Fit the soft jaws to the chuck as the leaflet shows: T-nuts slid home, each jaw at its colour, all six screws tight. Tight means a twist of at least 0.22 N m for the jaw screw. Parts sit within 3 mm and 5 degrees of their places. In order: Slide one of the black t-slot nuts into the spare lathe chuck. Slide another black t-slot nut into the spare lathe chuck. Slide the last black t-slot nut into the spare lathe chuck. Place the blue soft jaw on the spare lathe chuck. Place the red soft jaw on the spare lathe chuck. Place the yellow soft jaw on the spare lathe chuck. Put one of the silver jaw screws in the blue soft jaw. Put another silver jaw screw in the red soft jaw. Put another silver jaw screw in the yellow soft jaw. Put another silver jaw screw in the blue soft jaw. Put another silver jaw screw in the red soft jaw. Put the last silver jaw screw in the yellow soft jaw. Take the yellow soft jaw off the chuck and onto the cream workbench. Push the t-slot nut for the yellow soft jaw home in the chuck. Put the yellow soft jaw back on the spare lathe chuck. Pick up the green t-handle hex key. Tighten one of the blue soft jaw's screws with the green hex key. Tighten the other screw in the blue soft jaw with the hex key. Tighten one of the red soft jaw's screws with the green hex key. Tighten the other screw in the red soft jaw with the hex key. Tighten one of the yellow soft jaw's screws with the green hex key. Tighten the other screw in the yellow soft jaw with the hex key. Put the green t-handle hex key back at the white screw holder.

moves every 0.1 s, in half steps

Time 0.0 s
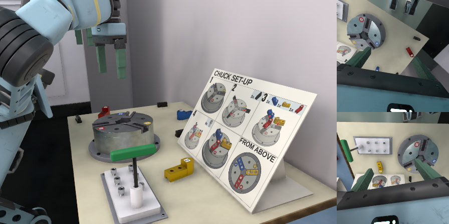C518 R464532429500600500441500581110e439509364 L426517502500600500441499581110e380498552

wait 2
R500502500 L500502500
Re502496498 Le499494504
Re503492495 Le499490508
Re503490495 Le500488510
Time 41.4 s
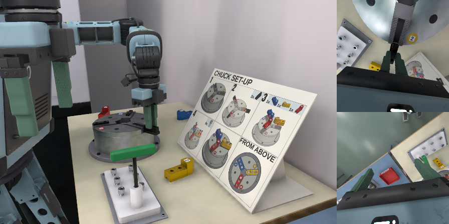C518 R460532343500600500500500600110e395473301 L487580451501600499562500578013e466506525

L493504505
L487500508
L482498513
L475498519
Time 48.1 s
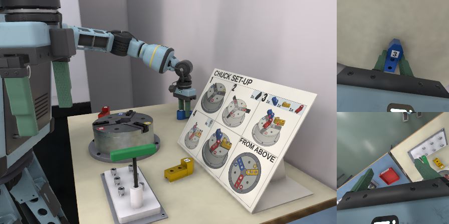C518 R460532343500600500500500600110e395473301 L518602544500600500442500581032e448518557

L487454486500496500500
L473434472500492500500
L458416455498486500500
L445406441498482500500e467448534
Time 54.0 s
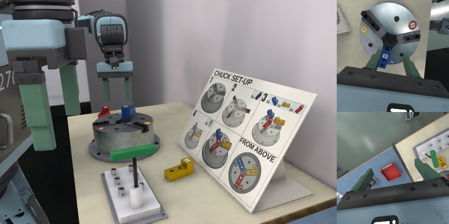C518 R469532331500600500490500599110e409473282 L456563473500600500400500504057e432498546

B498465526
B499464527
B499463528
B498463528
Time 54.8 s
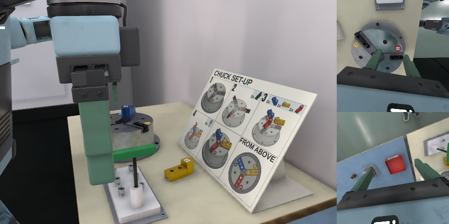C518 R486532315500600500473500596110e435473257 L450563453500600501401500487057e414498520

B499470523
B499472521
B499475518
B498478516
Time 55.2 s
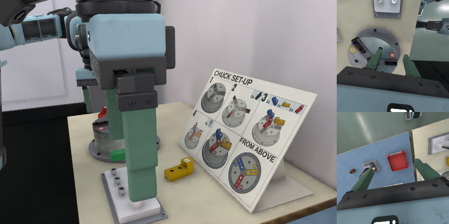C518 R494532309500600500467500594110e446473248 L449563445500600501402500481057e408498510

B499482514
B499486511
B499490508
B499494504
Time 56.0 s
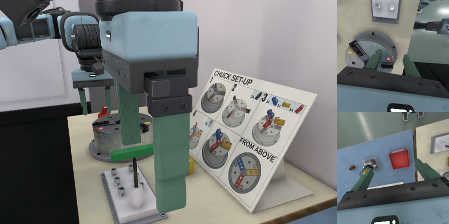C518 R497532306500600500463500593110e453473244 L448563440500600500403500477057e405497503

hold
L500500502
L496500513
L493500530500502500500
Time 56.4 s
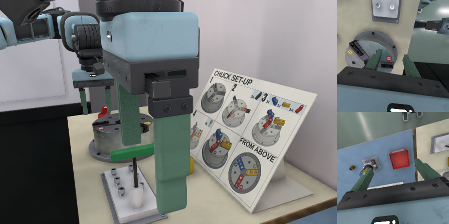C518 R498532306500600500463500593110e453473244 L448563441500600501403500477057e403498504

L488500559
L482500584500504500500
L477500601500506500500
L477500612500508500500
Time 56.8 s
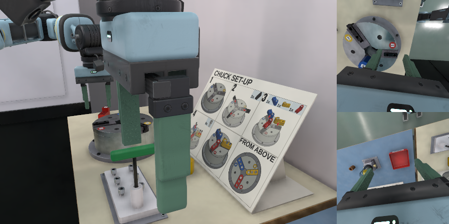C518 R498532306500600500463500593110e453473243 L444563459500600500402500480057e387500509

L476500616500508500500e403508513
L475500614502510500500e410506508
L475506614502512500500e423512501
L476514616500514500500
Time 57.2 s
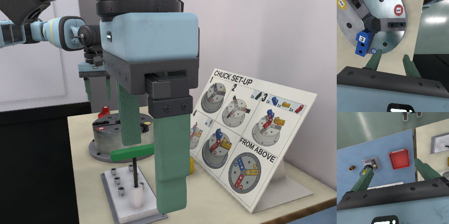C518 R498532306500600500463500593110e453474243 L439564484500600500401500488057e367503511

L476524616500514500500
L475538614502514500500
L477550614502514500500
L478558616502514500500
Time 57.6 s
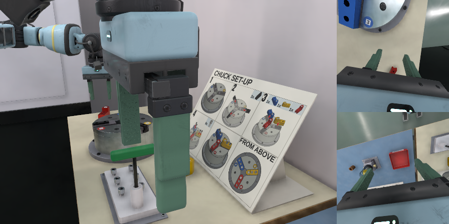C518 R498532306500600500463500593110e453474243 L433571510500600500400500499057e357506510

L476558616502512500500
L476556616502512500500
L478548616502510500500
L479540613502508500500e531502505
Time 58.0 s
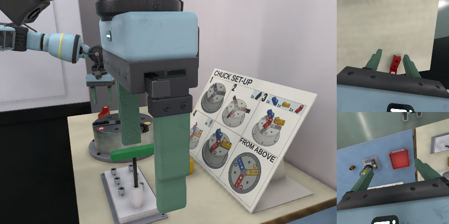C518 R498532306500600500463500593110e453473243 L427584536500600500400500507057e357508511

L482532605502506500500e533500502
L484522592502504498500e540506505
L487518565500504500500
L495508540
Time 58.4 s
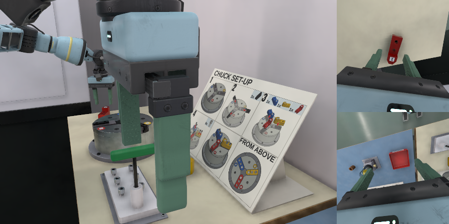C518 R498532306500600500463500593110e453473244 L423589556500600499401500511057e365509511

L501504516
L503502504502500500500
L502500500
hold
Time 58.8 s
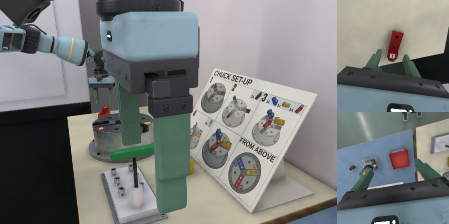C518 R498532306500600500463500593110e453473244 L423590558500600500401500512057e367510511

L500502500
L500512498
L497522496
L495534497
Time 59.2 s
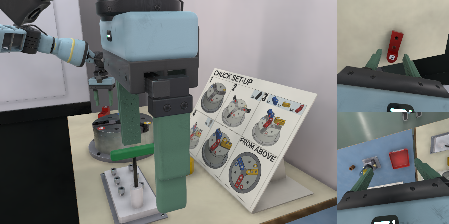C518 R498532306500600500463500593110e453473244 L423592557500600500401500511057e367510511

L497542496500502500500
L498540498
L500530500
L500520500
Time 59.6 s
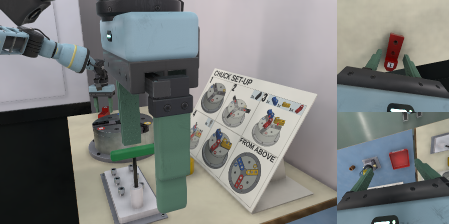C518 R498532306500600500463500593110e453473244 L422601557500600500401500512057e369513511

L500514500
hold
hold
L500500500500500500484
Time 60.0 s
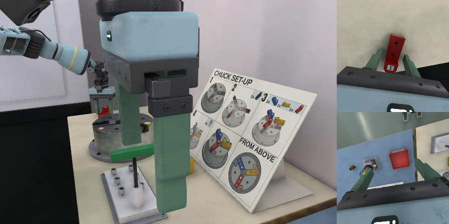C518 R498532306500600500463500593110e453473244 L422602557500600500401500512057e370514511

hold
hold
hold
L500500500500500500460
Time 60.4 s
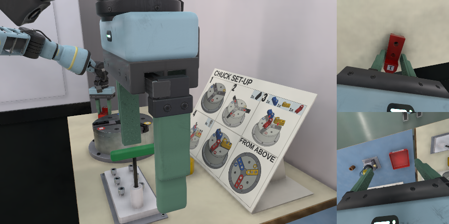C518 R498532306500600500463500593110e453473244 L422603557500600500401500512041e370514511

hold
hold
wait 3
L500492498
L500478498
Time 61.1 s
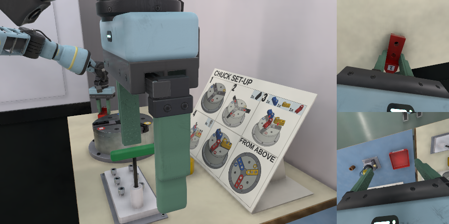C518 R498532306500600500463500593110e453473244 L422602557500600500401500512032e370514511

L501456496
L504436487500504500500
L509418468500508500500
L515406449500512500500
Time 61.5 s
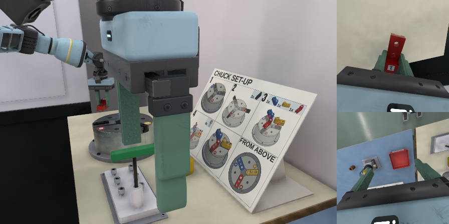C518 R498532306500600500463500593110e453473244 L423589553500600501401500515032e363509511

L520402427498518500500
L523402413498524500500
L526406406500530500500
L526412404500534500500
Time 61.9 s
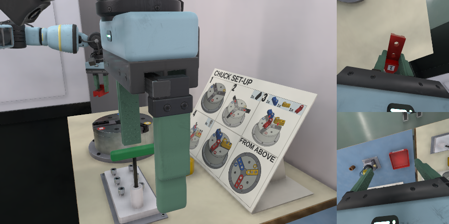C518 R498532306500600500463500593110e453473244 L428567536501600501405500532032e355506510

L526428404498536502500
L528448404498538502500
L529472401498540500500e519486503
L527488402498538500500e525486504
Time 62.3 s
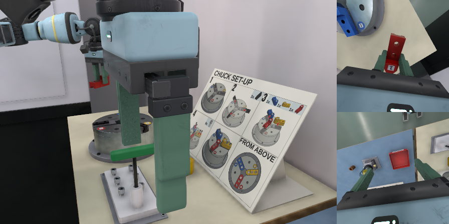C518 R498532306500600500463500593110e453473244 L434556515500600501418500558032e357504510

L528494404498538500500e533488504
L528500404500538500500
L528500404500538500500
L526510404498536500500
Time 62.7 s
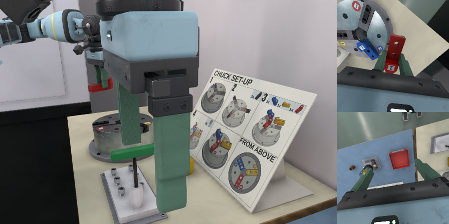C518 R498532306500600500463500593110e453474243 L440555493500600501438499579032e365501511

L528528406498532500500
L527542408500528500500
L522544419500522500500
L519538434500518500500
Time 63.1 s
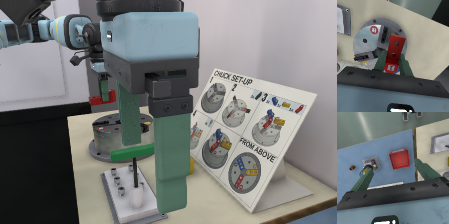C518 R498532306500600500463500593110e453474243 L445563473500600501457499590032e378501511

L512528453498512500500e539500493
L507516472498506500500
L504506487
L499504496500502500500
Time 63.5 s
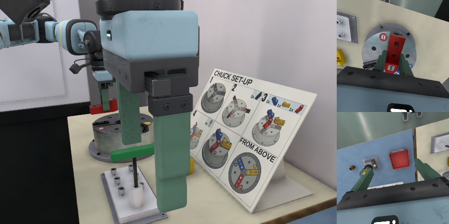C518 R498532306500600500463500593110e453473244 L447568466500600500462500593032e385502510

hold
hold
hold
hold
L502514502
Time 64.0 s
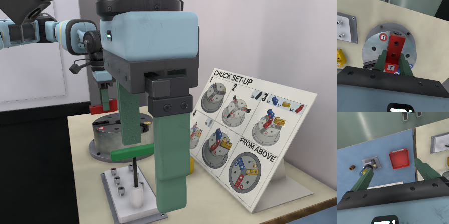C518 R498532306500600500463500593110e453473244 L447568466500600500463500593032e385502510

L502530502
L502534500
L500528500
L500520500
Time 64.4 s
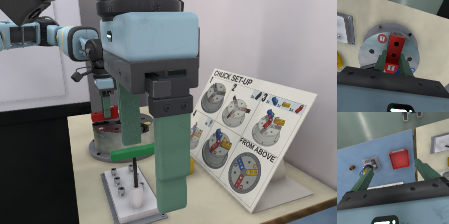C518 R498532306500600500463500593110e453473244 L448574466500600500463500593032e386504510

L500516500
L500514500
L500512500
L500506500
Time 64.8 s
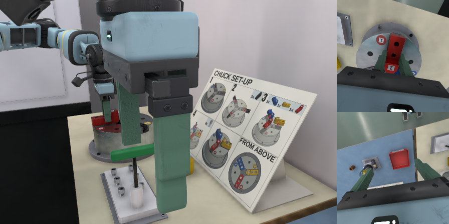C518 R498532306500600500463500593110e453473244 L448578466500600500463500593032e386506510

hold
hold
L500502500500502500515
L500500500500502500514
L500500500500500500500
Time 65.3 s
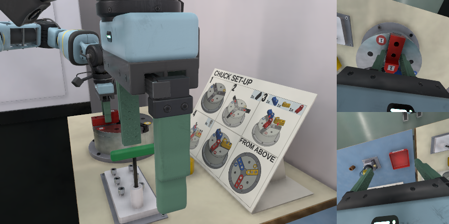C518 R498532306500600500463500593110e453473244 L448578466500600500464500593046e386506510

L500496500
L500486500
L500474500
L500454500
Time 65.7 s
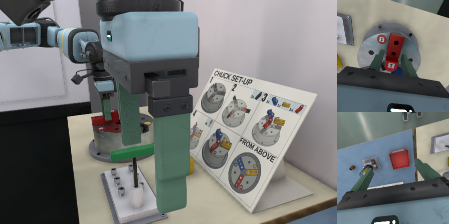C518 R498532306500600500463500593110e453473244 L448575466500600500464500593046e386505510

L504438497500500500503e502472498
L518444487
L534460474500498500503
L554480460500496500500
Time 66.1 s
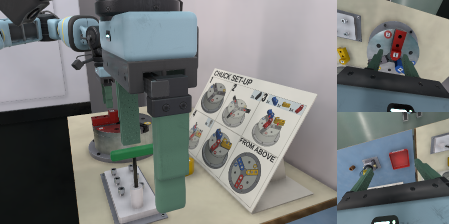C518 R497532306500600500463500593110e453473244 L452563463500600500463500593051e390500509

L572494449500494500500
L583504441500492500500
L589512438500492500504e601496452
L588530436500490500500e600506444
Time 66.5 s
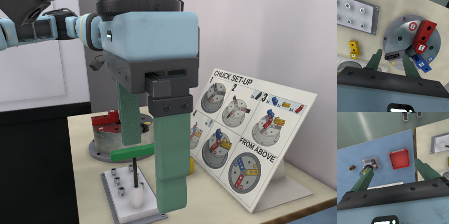C518 R498532306500600500463500593110e453473244 L469564451500600500458500591055e411498500

L589548438500490500500e593520437
L591564437500490498500
L591572437500488498500
L589574438500490498500
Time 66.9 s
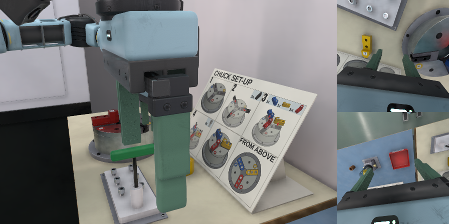C518 R498532306500600500463500593110e453473244 L489577437499600500450499587055e431505484

L589562440500492498503
L580550445500494498500
L567540454500496498500
L547526467
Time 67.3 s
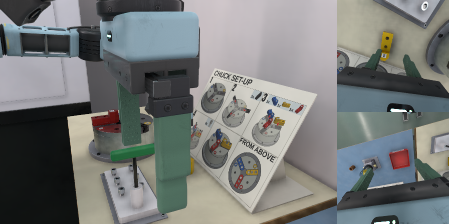C518 R498532306500600500463500593110e453473244 L506588424499600500446500584058e444514465

L529516481502498498500
L515508493
hold
hold
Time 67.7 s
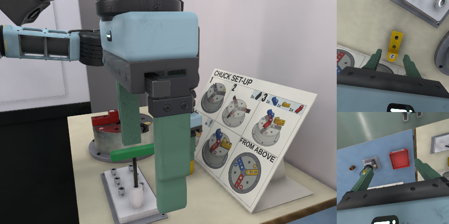C518 R498532306500600500463500593110e453473244 L510590421500600500445500584058e446516460

hold
hold
L498510500
L496524501
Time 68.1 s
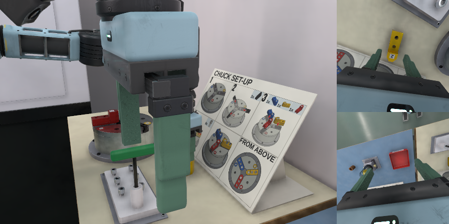C518 R498532306500600500463500593110e453473244 L510591421500600500445500584058e446516460

L496536501
L498540500
L498538500
L500530500
